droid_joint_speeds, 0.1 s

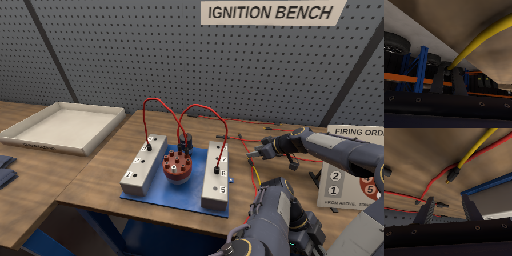R joints 15 23 -2 92 27 42 100, 570 -275 917, 49 44 -75, -67 75 0, 51. L joints 96 -74 136 76 89 81 63, 186 -362 877, -58 -54 -62, 68 -73 0, 14. Torso joints 405. Base. Camera 59 -2 1433, 80 1 -60, 1 -100 0

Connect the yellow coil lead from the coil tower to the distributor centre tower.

[-0.03, 0.05, -0.01, -0.07, -0.01, 0.01, 0.04, 0.54, 0.04, -0.01, -0.01, -0.03, -0.02, 0.03, -0.01, 1.00, 0.000, 0.000, 0.000, 0.00]
